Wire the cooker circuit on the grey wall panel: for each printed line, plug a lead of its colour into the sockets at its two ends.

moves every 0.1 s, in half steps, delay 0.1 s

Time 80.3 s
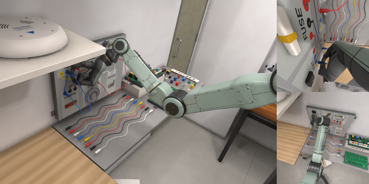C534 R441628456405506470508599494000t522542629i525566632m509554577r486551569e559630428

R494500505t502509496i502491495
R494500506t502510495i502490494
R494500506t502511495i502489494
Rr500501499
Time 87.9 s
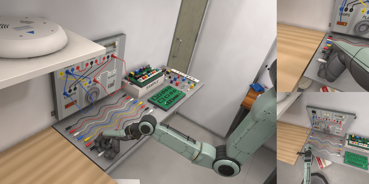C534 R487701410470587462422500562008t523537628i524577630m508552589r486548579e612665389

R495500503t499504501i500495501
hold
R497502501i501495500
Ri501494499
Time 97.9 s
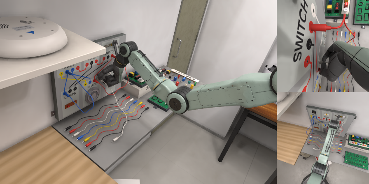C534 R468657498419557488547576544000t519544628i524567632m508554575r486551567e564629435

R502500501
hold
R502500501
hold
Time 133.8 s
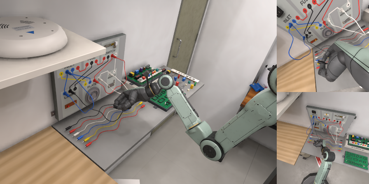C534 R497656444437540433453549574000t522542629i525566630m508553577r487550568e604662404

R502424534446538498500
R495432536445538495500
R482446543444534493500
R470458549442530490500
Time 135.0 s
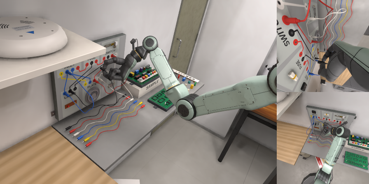C534 R473629477405506469508599494000t523542629i525566630m508554576r487552568e577638436

R463498530
R481500515
R492502506t500506498
Rt500504499i501496499
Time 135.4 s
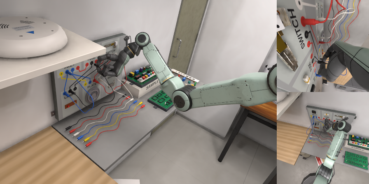C534 R466628483405507469509599493000t522542629i525566630m508554576r487552568e571631441

Rt500503499i500497499m500499502r500499501
Rm500499503r500499502
R500500500m500499504r500499503
hold
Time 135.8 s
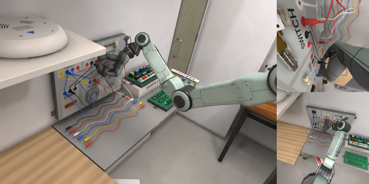C534 R465629483405507470509599494000t522541629i525566631m508553578r487551569e571631441

hold
hold
R497500501
R493502502
R491502503
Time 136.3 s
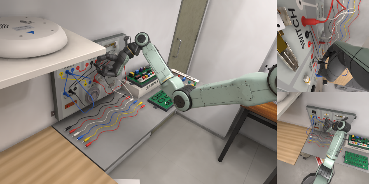C534 R465629483405507470509599494000t522541629i525566631m508553580r487551571e571631441

R494500506
R498498508
R501496509
R502498507
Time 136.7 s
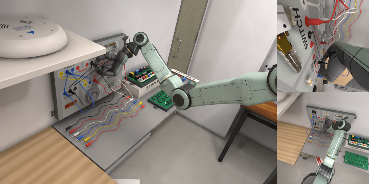C534 R464629484405507470509599494000t522541629i525566631m508553580r487551571e570629442

hold
hold
hold
R499500502t501505498i501495498
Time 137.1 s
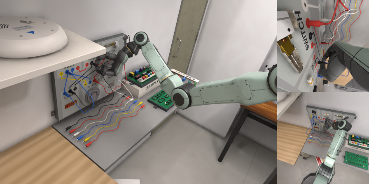C534 R464629485405507470509599494000t522541629i525566631m508553580r487551571e570629442

Rm500501499r500500499
R497500501m500501498r500500498
R497500503m500501497
R497500503t501506498i501494497r500501498
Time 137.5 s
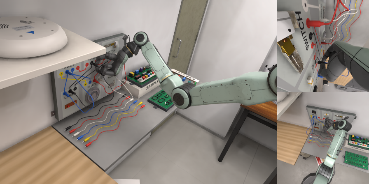C534 R464629485405507470509599494000t522542629i525566631m508554578r487551569e570629442

R497500503t501507497i501493496
R495500503t501508497i501492496m500500499
R494500505t502509496i502491495
R492500504t502510496i502490495
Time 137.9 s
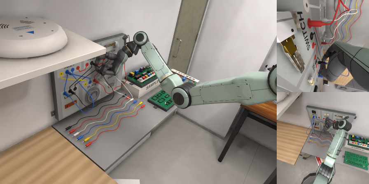C534 R463629485405507470509599494000t521542629i525566632m508554576r487552568e570628443

R492500506t502511495i502489494
hold
hold
hold
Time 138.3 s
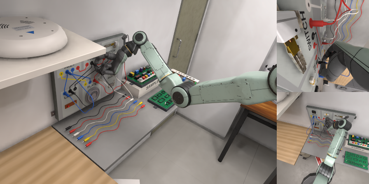C534 R463629486405507470509599494000t521542629i524566632m508554576r487552568e569627443

Rt504517491i504483489m500500501
R497500503t505524486i506476483
R494500505t505525485i506476482
Rm500500499
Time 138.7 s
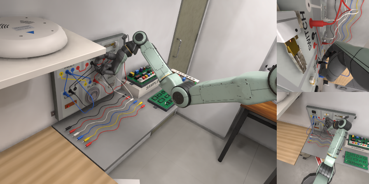C534 R463628486405507470509599494000t521543629i524566632m508554577r487552568e569627443

R492502506t505525485i506475482
R491502508
R489502509
R488502511
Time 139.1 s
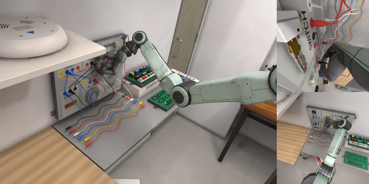C534 R462628486405507470509599494000t521543628i524566632m508554576r487552568e569627443

R486502510
R486502512
R485502514
R486502512
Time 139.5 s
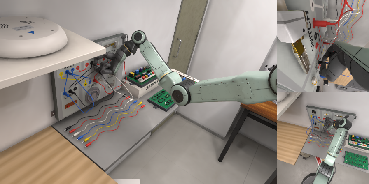C534 R461628487405507470509599494000t520543628i524566632m508554576r487552568e568626444

R486502512
R483502514
R489502509
R495502503
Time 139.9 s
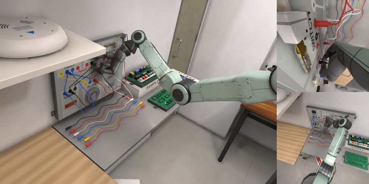C534 R461628487405507470509599494000t519544628i524567632m508554576r487552568e568625444

R497502501
hold
hold
R499502504t506522487i505477483m500500501
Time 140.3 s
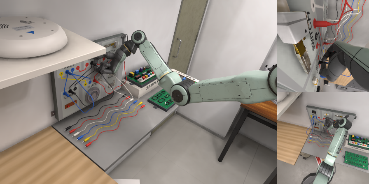C534 R461628487405507470509599494000t519544628i524567633m508554576r487552568e568626444

R505502506t505511494i503489491m500499506r500498505
R522500509t503498499i500504496m500499510r500497509
R544498514502500501500t502493501i498510498m500501509r500500508
R578498512509498505500t501492501i498510499m500500507r500499507
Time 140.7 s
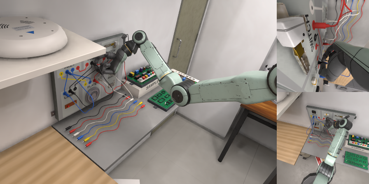C534 R464628488405507470509599494000t522543628i525568629m508553584r487549575e569626444

R599496500518496508500t500494501i498507501m500499505
R589498478531494510500t500499500i499501500
R566502458538492512500i500499500
R555506450542492513500
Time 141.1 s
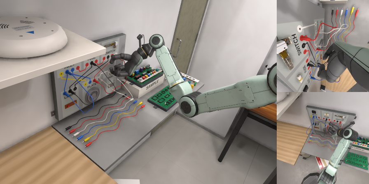C534 R483628487405506468503599512009t522536629i523577630m508552590r487548580e581638440

R560504448546492512500
R570504444551490512500
R574502439553490510500
R575502435556492509500
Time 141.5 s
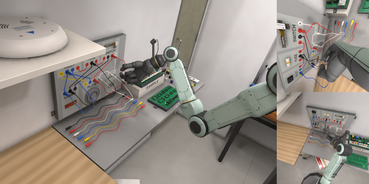C534 R498629475407510465492588547009t522537629i524576630m508552590r487548580e593652426

R569508434558490508500
R547526429558482502500
R520548424558474495500
R481570427552468487500
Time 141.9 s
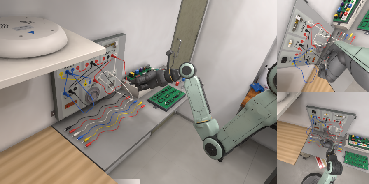C534 R511634460410523462482558579008t522537629i524576630m508552590r487548580e608662406

R450586432546462481500
R437592434543458478500
R435592433543458478500
R437590432545456478500
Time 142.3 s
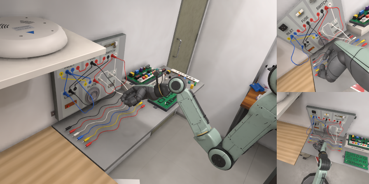C534 R501654443429550451462531587008t522537629i524576630m508552590r487548580e611664396

R439588433546454481500
R437586432546454481500
R436586436543454482500
R435586448540458485500
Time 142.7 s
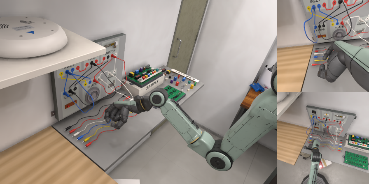C534 R489674428455576453435509576008t522537629i524576630m508552590r487548580e607664395

R434580469533466487500
R440560504519480493500
R448538532
R465518531
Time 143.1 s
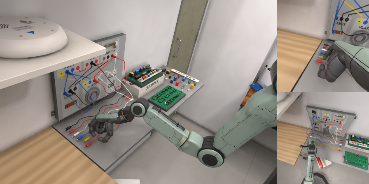C534 R477691424471588462420500560008t522537629i524576630m508552590r487548580e598662396

R482504517
R494498506
hold
R499498502
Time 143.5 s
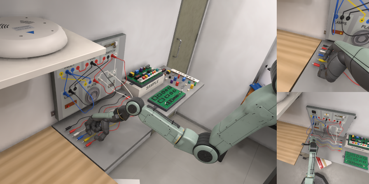C534 R473692427470587462421500561008t522537629i524576630m508552590r487548580e593660399

hold
hold
R499502497
R493514487506500508500
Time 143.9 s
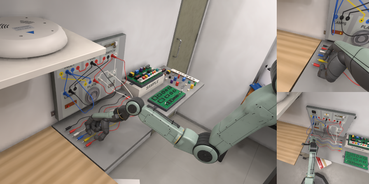C534 R473692428470587462421500561008t522537629i524576630m508552590r487548580e593660399

R490528478512500514500
R493534477512502514500
R495530482509502511500
R502520486503500505500
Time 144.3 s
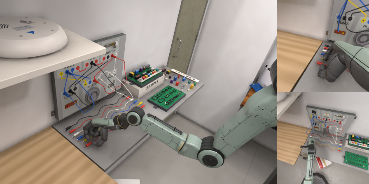C534 R471698424462587468422488561008t522537629i524576630m508552590r487548580e597662395

R512512487497500497500
R516506488494500494500
R514504490494500492500
R511504491493500489500
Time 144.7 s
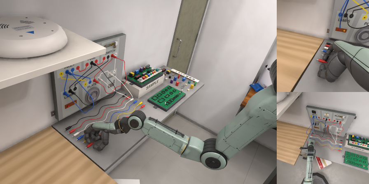C534 R473700421464587466421491561008t522537629i524576630m508552590r487548580e600662394

R509506492493500489500
R506506495494500492500
R503504497495500494500t500499500
R503504497497500497500
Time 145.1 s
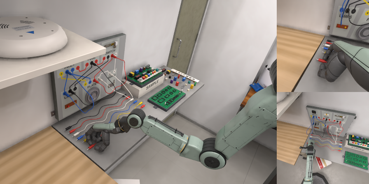C534 R475701419470588463421499562007t522538628i524576630m508552590r487548580e599662394

R503502499
Rt500497501
hold
Rt500500501i500499500
R497502501t499503501i500495501
